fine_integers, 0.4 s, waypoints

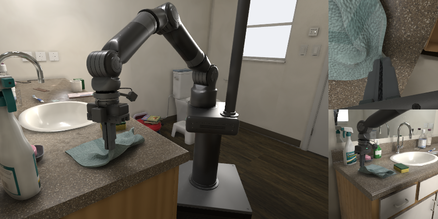R 348 653 871, -5 11 -99, -95 29 7, 2. Camera 135 1127 1139, 12 -95 -30, -99 -13 2
34835,65262,87072,-18485,25007,1757,236

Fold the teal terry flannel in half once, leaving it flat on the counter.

42049,63058,90609,-17223,25501,6095,57
